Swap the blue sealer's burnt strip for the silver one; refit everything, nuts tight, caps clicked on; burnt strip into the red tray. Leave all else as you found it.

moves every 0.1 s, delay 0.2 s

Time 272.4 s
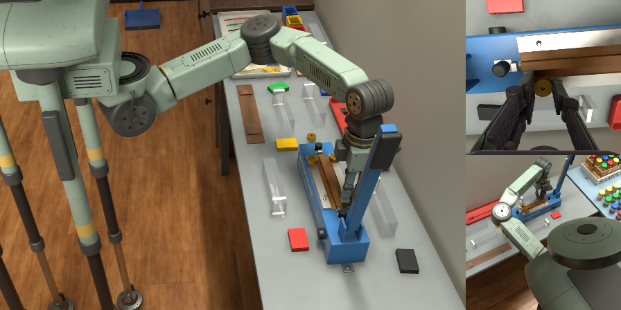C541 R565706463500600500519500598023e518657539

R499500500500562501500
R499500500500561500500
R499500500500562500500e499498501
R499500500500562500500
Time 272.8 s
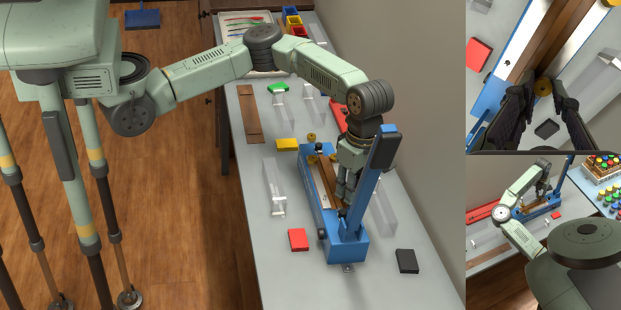C541 R565706462500600500582500557023e519660539

R499500501501560500500
R499500501501562500500
R499500501500562500500e499497501
R500500501500562500500e498492501
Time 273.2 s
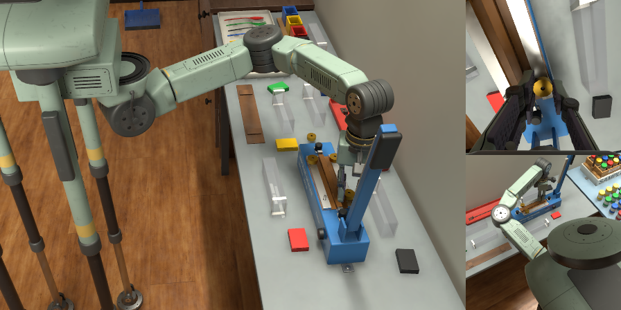C541 R564706462500600500596500471023e519661539

R500500501500561500500
R500500501501560500500
R500500501500561500500e501505500
R500500501500558500500e498494501
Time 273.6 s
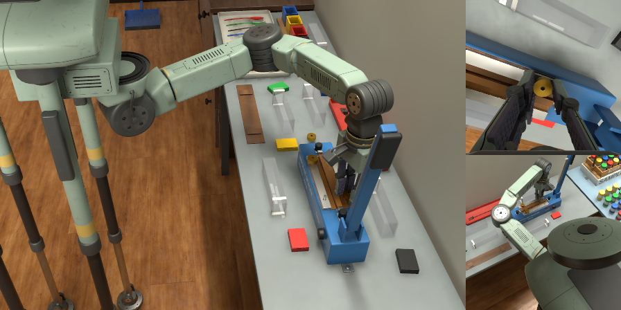C541 R564706462500600500537500407023e519661539

R501500501500551499500
R501500500501531499500
R501500500500514500500
R501500500500504500500
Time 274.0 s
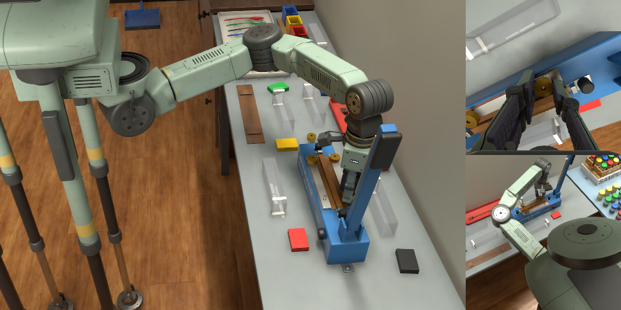C541 R564706463500600500452500412023e518661539

hold
R501500500500501500510
hold
hold
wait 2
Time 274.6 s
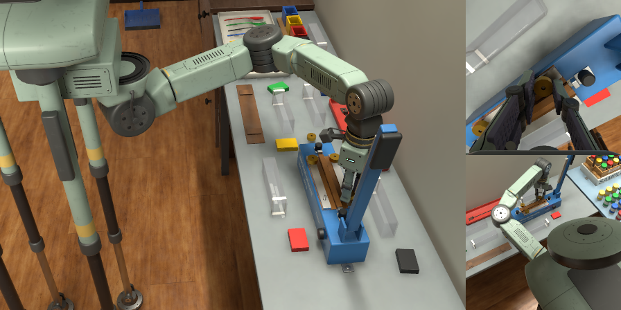C541 R564706463499600500448500415023e519661539

hold
hold
hold
hold
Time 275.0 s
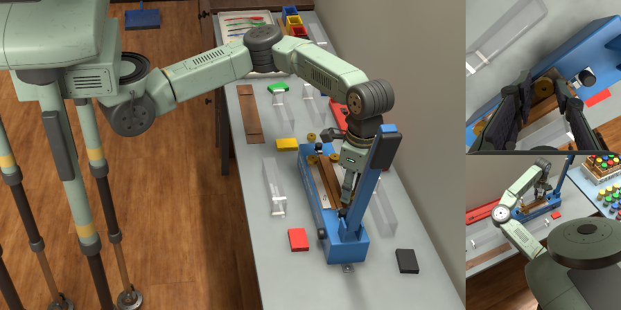C541 R564706463500600500447500415033e519661539

hold
R500494500
R500488500
R499480502500498499500
R499477507500494499500
R497483520500483500500
